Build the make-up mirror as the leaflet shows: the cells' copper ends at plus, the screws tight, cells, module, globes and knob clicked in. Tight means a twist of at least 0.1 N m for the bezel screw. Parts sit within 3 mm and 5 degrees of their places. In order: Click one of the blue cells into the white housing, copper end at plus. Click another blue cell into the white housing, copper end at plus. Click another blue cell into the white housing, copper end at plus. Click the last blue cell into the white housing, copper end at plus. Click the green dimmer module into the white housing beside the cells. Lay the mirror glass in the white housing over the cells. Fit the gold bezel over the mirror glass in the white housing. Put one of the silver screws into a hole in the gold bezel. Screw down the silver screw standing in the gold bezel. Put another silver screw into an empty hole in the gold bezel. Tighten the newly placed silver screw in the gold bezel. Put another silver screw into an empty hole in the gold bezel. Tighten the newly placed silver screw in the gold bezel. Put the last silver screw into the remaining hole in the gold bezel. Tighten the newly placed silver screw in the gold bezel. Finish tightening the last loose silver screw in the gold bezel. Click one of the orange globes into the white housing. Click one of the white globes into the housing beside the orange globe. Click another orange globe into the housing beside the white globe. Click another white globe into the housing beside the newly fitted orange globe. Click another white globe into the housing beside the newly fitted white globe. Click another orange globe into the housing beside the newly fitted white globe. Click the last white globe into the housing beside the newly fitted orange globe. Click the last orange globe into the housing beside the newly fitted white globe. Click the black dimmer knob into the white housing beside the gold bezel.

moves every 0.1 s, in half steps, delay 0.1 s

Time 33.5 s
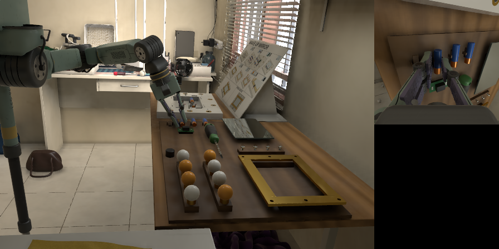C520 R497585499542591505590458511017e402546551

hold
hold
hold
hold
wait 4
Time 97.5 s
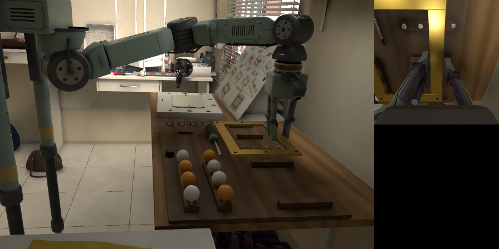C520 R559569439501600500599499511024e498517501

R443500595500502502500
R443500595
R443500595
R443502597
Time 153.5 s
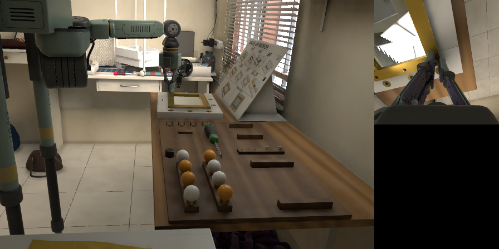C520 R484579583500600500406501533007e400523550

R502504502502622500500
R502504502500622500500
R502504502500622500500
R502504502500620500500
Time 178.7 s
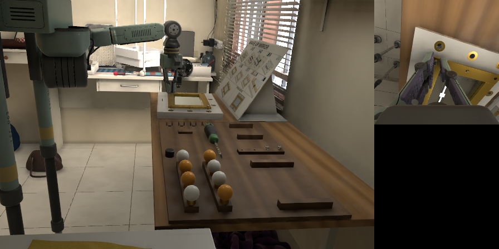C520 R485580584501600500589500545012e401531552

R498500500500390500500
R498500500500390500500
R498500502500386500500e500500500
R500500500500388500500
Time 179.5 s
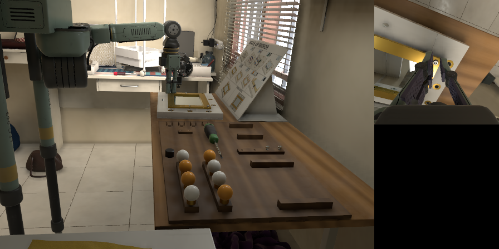C520 R484580584500600500447500585013e401528551

R500502500500398500487
R500502500500436500500
hold
R500502500500496500500
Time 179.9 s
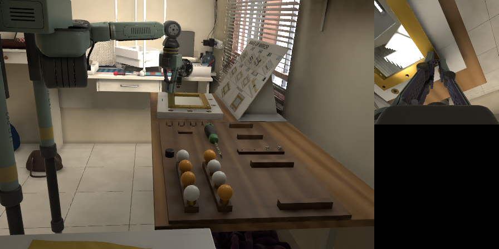C520 R485580584500600500409500540008e401525551

hold
hold
R500502500500510500500
R500502500500548500500
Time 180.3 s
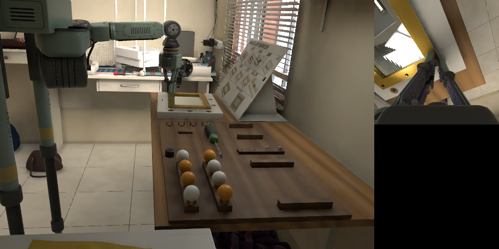C520 R484580584500600500408500540007e401525551

R500502500502588500500
R500502500502608500500
R500502500500612500500
R502502500500612500500
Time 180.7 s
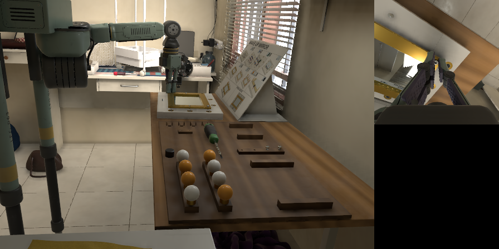C520 R485580584501600500451500587006e400527551

R502502500500610500500
R500502500500614500500
R500502500502612500500
R500502500502610500500
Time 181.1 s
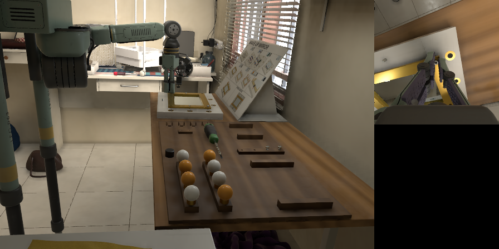C520 R485580584500600500532500595006e401529552

R500502500500610500500
R500502500500612500500
R500502500500602500500
R500502500500566500500
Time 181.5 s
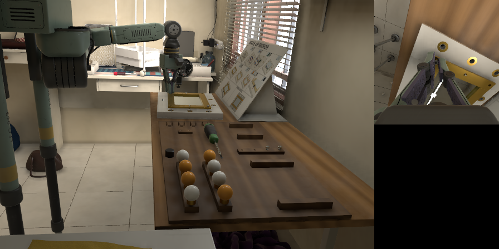C520 R485580583500600500591500540006e401531552

R500502502500522500500
hold
hold
R500500502500500500510
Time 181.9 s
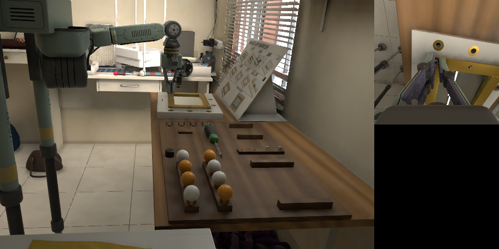C520 R485580583500600499597500523006e401531552

R500500502500492500507
R500500502500452500500
R498500502500412500500
R500500500500392500500e500500500
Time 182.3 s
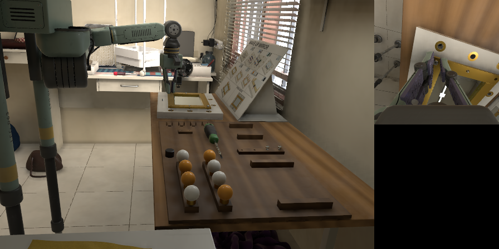C520 R485580584500600499589500545013e401531552

R500500502500390500500
R500500502500390500500
R498500500500388500500
R498500500500390500500
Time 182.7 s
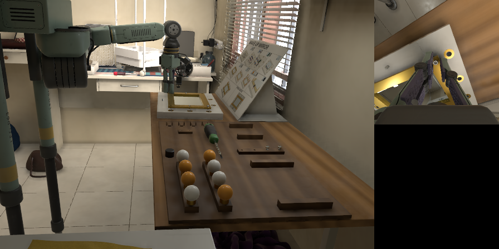C520 R485580584500600500527500596013e401530552

R498500500500388500500
R498502500500390500500
R500502500500388500500
R500502500500390500500
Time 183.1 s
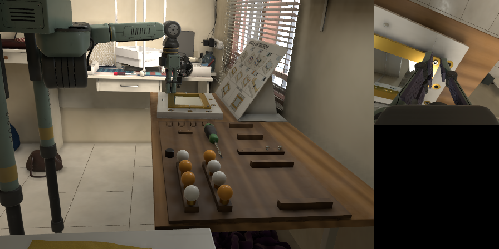C520 R484580584500600500447500585013e401527551

R500502500500396500487
R500502500500434500500
hold
hold
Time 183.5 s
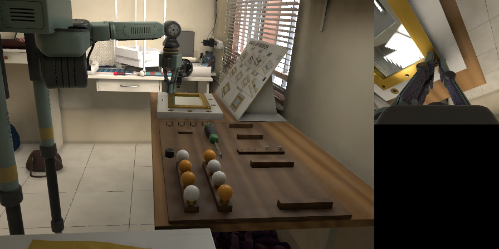C520 R485580583500600500408500540008e401525551

hold
hold
R500502500500508500500
R500502502500546500500
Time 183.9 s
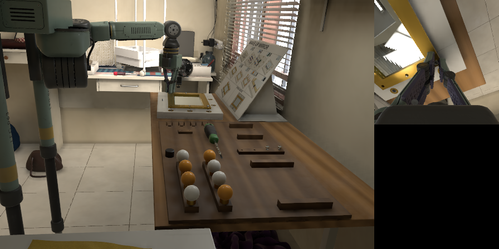C520 R485580583500600500409500540007e401525551

R500502502500588500500
R500502502500606500500
R502502502500612500500
R502502502500612500500
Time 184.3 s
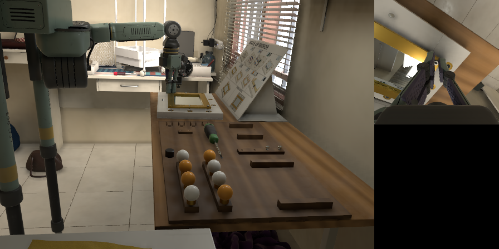C520 R485580584500600499451500587007e401526551

R502502500502610498500
R502502500502612498500
R502502500500612500500
R502502500500610500500
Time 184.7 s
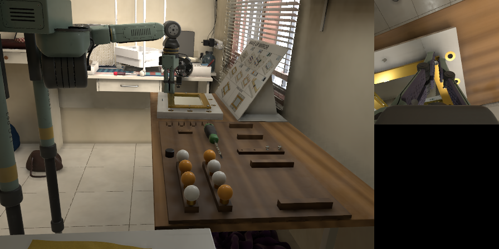C520 R485580584500600500531500595007e401529552

R502502500500612500500e504516503
R502500500502612500500
R502500500502604500500
R500500500500566500500
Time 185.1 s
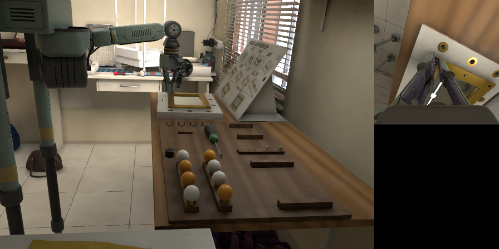C520 R485580584500600500591500542007e401531552

R500500500500496500500
hold
hold
hold
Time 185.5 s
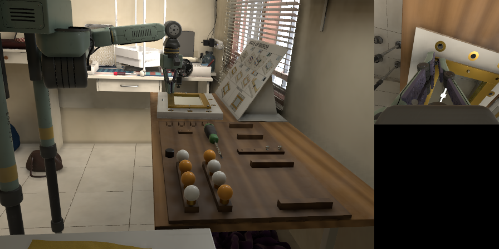C520 R485580584500600500594500535006e402531552

hold
R500500500500520500500
R500500500500540500500
R500500500500548500500
R500500500500546500500
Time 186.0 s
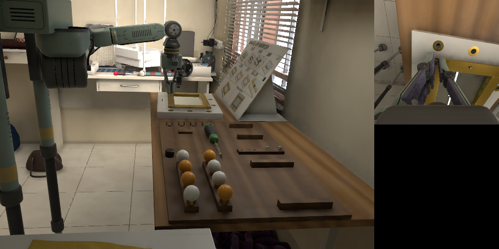C520 R485580584500600500598500518006e402532552

R500500500500530500500
hold
hold
R500500500500502500510
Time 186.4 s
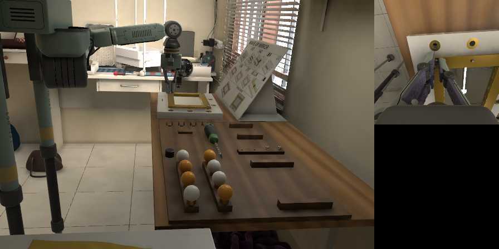C520 R485580583500600500600500501006e402532552

R500500500500502500507
hold
hold
R498500500500506500500
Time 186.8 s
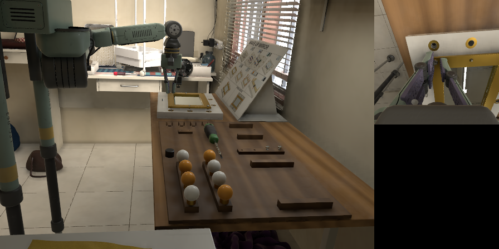C520 R486580583500600500600500500013e402532552

R498500500500542500500
R498500500500580500500
R498500500500598500500
R500498502500604500500
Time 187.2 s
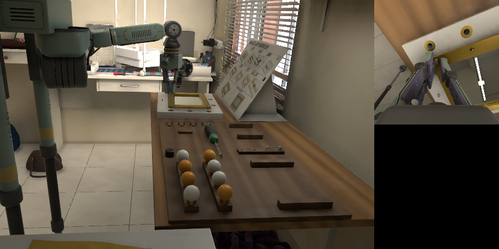C520 R485580583500600500592500462013e402532552

R500496502500604500500
R500494500502596500500
R500496500502562500500
R500500500500522500500
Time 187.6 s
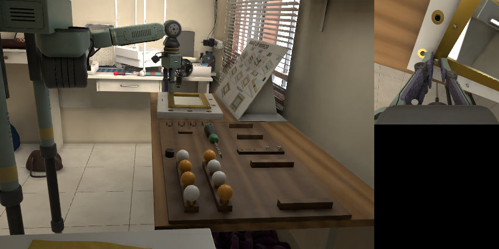C520 R485579583500600500544500410014e402533552

hold
hold
R503468494500498500500
R507442483500494500507
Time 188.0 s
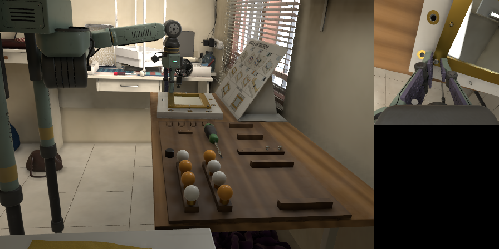C520 R485579583500600500540500408014e402533552

R519452453500486500500e509464498
R534478421500480500500e511460496
R543496404500476500500e515466497
R544500400500474500500
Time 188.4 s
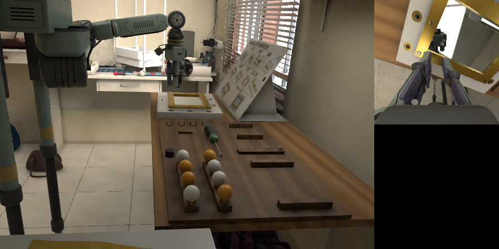C520 R490570571500600500550500414021e403526552

R541500402498474500500
R542500400498474500500
R541500402498474500500
R543500402498474500500
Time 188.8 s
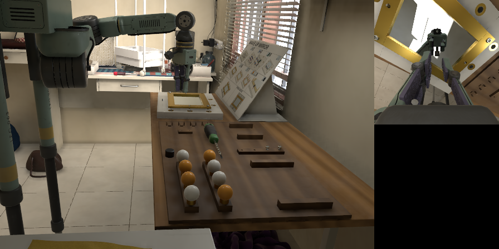C520 R500570549500600500566501425021e409522552

R543500402498474500500
R541500404498476500500
R541500404500476500500
R544500400500474500500e569488493
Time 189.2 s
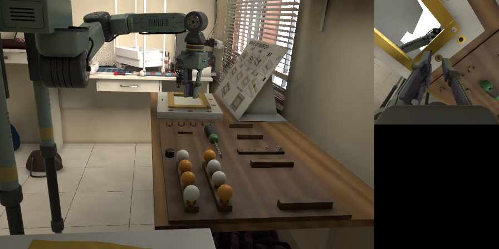C520 R509570528500600500579501439021e420518551

R544500400498474498500e571496491
R541500402498474498500e572488485
R541500404498474500500
R543500402498474500500
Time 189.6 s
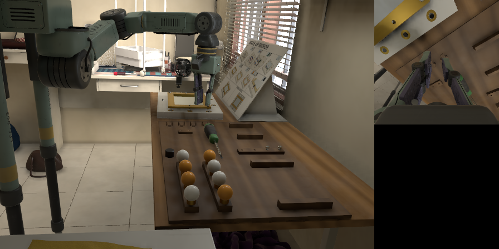C520 R518570507500600500590500456021e436515549

R545500403498474500500
R546498407500474498500
R552498410500476498500
R562498412498474500500e588502454
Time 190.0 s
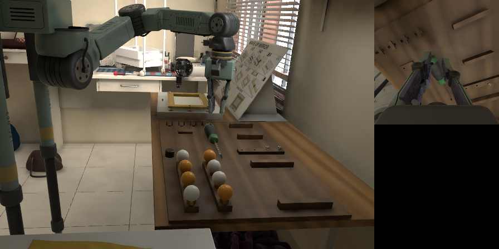C520 R528570486500600501597500474021e454510542

R567502419498474500500e587508450
R572502424500474498500
R575500427500476498500
R580500426498476498500
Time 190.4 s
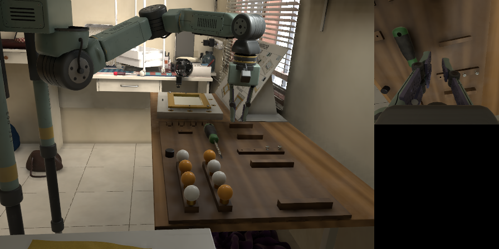C520 R543570468500600500600500493021e473510530

R579502430498474498500
R574506433500476498500
R550524455500484498500
R524540480500492498500
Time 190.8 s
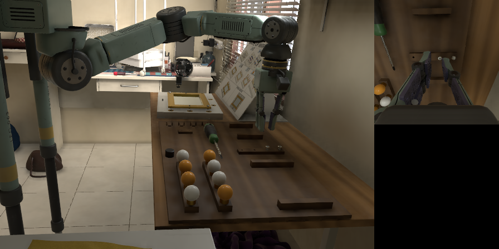C520 R559571453499600500599501511021e489511513

R509530498
R502510500
hold
hold
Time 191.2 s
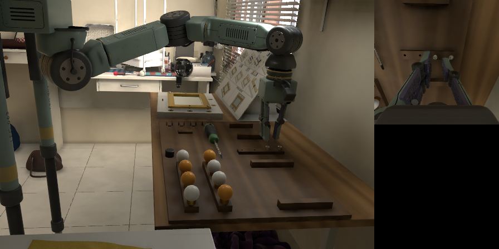C520 R560576452500600500599500513021e492514511

hold
hold
R498520500
R498536498
R498538498500502500500
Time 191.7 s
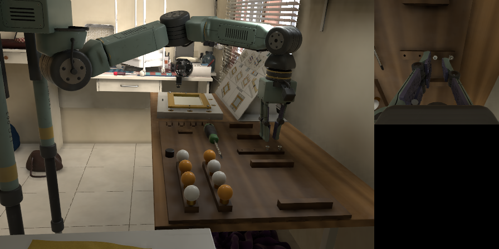C520 R560577452500600500599500513021e492514511

R498524498
hold
R500502502
R500500500498500500480
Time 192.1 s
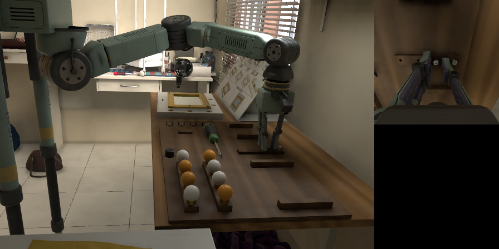C520 R560583451500600500599500512021e493517512

R500500500
hold
hold
hold
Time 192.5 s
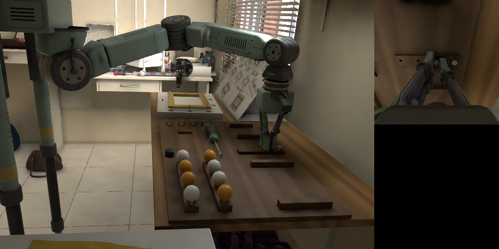C520 R560583452500600499599500512009e492517512

hold
hold
hold
R500468500
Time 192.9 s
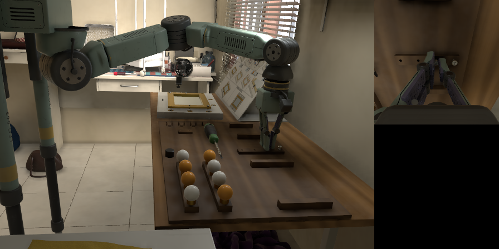C520 R560583452500600499599500512007e492517512

R500436502500496500500
R490434510502484500500
R478456520502470500500
R468478528500456500500e475500534
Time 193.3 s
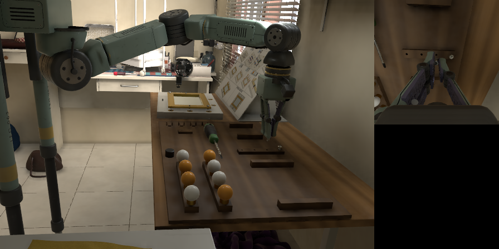C520 R559573452501600500598499517007e491512512

R462492538498446502500e469508545
R455500544498436502500e459492545
R448500547500428502500e454496548
R445500551500422502500e451506552
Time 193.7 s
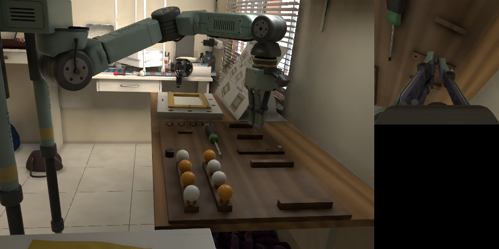C520 R551570460501600500584500554007e483510521

R447500551500424502500e448498547
R447502551500424502500e447500545
R447500551500422500500e447510545
R449500553500422502500e441504542
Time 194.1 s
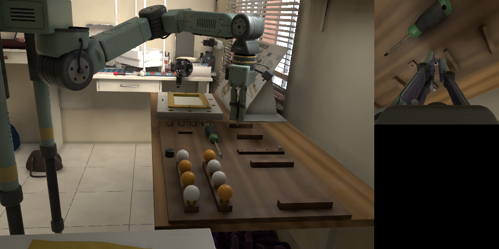C520 R539570471501600500541500591007e471511532

R449500553500422502500
R449500553500422502500e438504537
R451500554500424502500e440514535
R452502558500422502500e433500530
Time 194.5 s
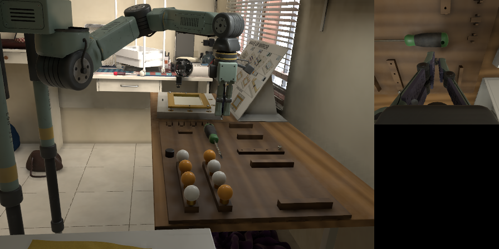C520 R528570482501600500484500599007e458511540

R453502556500422502500e429484521
R453500556500422500500e429492521
R456500559500424500500e432514524
R456500559500424502500e435510518
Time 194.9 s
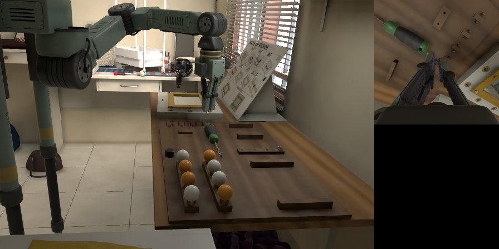C520 R518570495501600500432501573007e442510546

R454500558500422502500e431494509
R454500558500424502500
R456500557500426502500e436502506
R456500561500422500500e435516508
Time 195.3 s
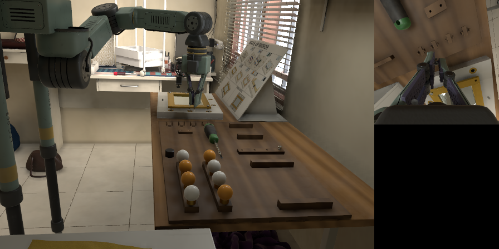C520 R508570507501600499403501525007e427510549

R456500559500424500500e435508502
R454502558500422502500e432490493
R454500558500422502500e435482487
R454500558500424500500e438482484
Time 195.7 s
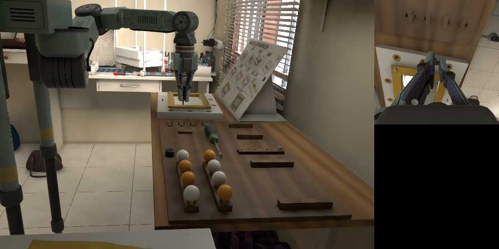C520 R498570520501600499406500467007e412511549

R456504557500426500500e440484482
R467516543502444502500e461490488
R479526526502464502500
R489520512500482500500
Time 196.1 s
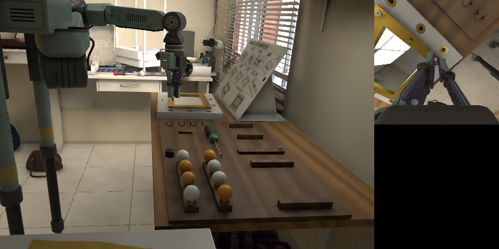C520 R489572532500600500434500425007e400509546

hold
hold
hold
hold
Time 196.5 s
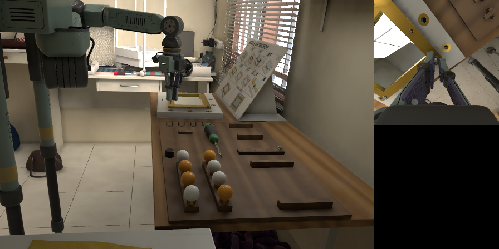C520 R488574533500600500440500420007e398509546

hold
R502512500
R502522500
R502524500
R500520500
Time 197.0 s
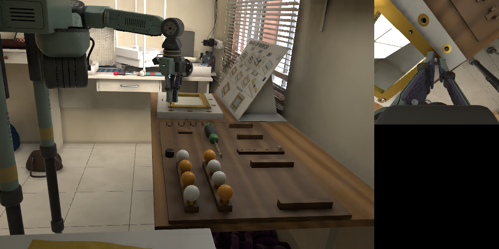C520 R488577533500600500440500420007e399510546

R500512500
hold
hold
R500504500500548500500
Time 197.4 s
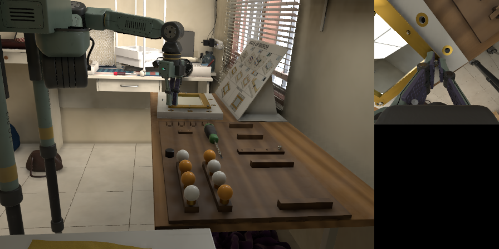C520 R488579533500600500440500420007e399511547

R500504500502598500500
R500504502500616500500
R500504502500618500500e500542512
R500504502500618500500
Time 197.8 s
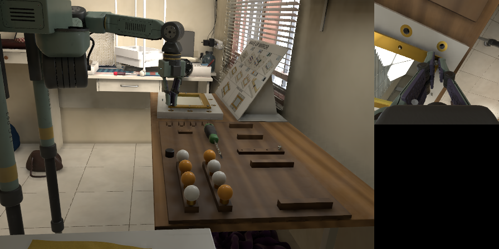C520 R488579533500600500407500464007e399515548

R502504500500618500500
R502504500500616500500
R502504500500616500500
R502504500500618500500e504542509
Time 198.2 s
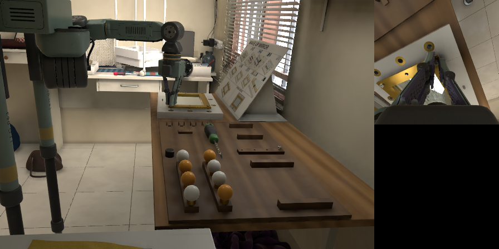C520 R488579534500600500412500547007e400523550

R502504500500618500500
R502504500500618500500
R502504500500618500500
R502504498500620500500
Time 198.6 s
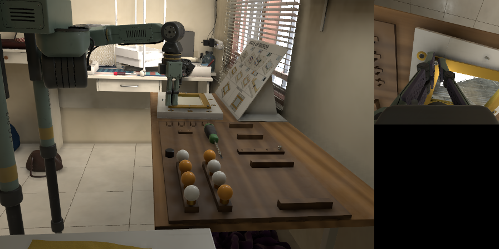C520 R488579534500600500479500598007e401530552

R502504498500616500500e496492499
R500504498500616500500
R500504498500618500500
R500504498500618500500e502506500
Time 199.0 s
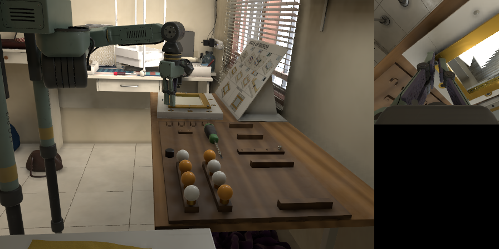C520 R489579534500600500561500579007e401531552

R500504498500616500500e498486498
R500504498500614500500
R500504498500616500500
R500504498500618500500e502504500
